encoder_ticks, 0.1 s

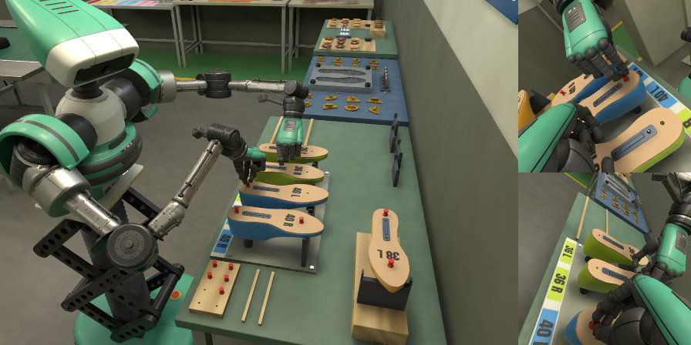R joints 66 21 -56 107 64 -79 1, 441 77 159, 0 0 -100, 34 94 0, 0, tips 16 39 125, 24 54 126, 6 54 126, -10 41 66, -21 39 59. L joints 78 50 -63 83 109 -83 -61, 529 197 153, -1 0 -100, 1 100 0, 13, tips 17 -27 107, 17 -66 108, 6 -43 74, -10 -40 66, -22 -39 59. Torso joints 235. Base. Camera 705 -804 802, -21 80 -56, 97 23 -3
2801,2285,1408,3264,2781,1145,2057,0,16,39,125,24,54,126,6,54,126,-10,41,66,-21,39,59,2941,2621,1334,2993,3284,1106,1352,13,17,-27,107,17,-66,108,6,-43,74,-10,-40,66,-22,-39,59,235,0,0,2048

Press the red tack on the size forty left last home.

2791,2289,1403,3263,2775,1155,2051,1,16,43,124,24,51,126,6,51,125,-10,41,66,-21,39,60,2941,2621,1334,2992,3284,1106,1351,13,17,-27,107,17,-66,108,6,-43,74,-10,-40,66,-21,-39,59,235,0,0,2048
